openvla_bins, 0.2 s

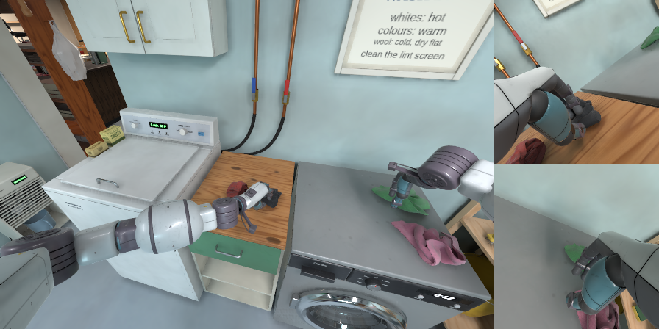R 529 121 687, -1 80 60, 55 -50 67, 36, tips 21 30 153, 30 86 154, 6 86 154. L 78 155 835, 34 39 86, -50 84 -18, 18, tips 21 -39 153, 30 -77 154, 6 -78 154. Base. Head 9 37. Camera 1520, 0 -80 -61

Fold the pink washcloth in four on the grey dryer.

128 128 128 128 128 128 77 128 128 128 128 128 128 128 128 128 125 131 126 128 128 128 39 128 128 128 128 128 128 128 128 128 128 128 128 128 128
